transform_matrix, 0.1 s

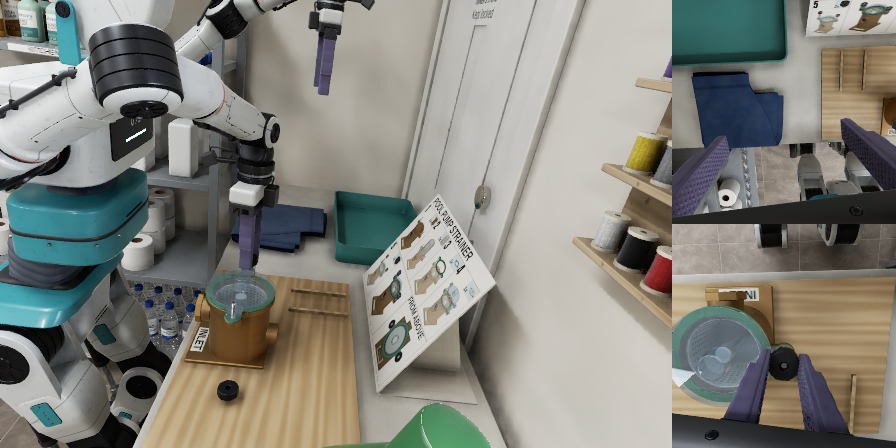R 396 -95 165, 0 0 -100, 19 98 0, 30. L 500 240 473, 0 0 -100, 9 -100 0, 128. Base. Camera 489 -868 602, 8 91 -40, 99 -3 14
right matrix: -0.983 0.185 -0.001 0.396 0.185 0.983 -0.001 -0.095 0.001 -0.002 -1.000 0.165; gripper: 0.030
left matrix: 0.996 0.091 0.000 0.500 0.091 -0.996 -0.001 0.240 0.000 0.001 -1.000 0.473; gripper: 0.128
base: 0.000 0.000 0.000

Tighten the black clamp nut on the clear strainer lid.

right matrix: -0.786 0.618 0.001 0.396 0.618 0.786 0.002 -0.095 0.000 0.003 -1.000 0.166; gripper: 0.020
left matrix: 0.996 0.091 0.000 0.500 0.091 -0.996 -0.002 0.240 0.000 0.002 -1.000 0.473
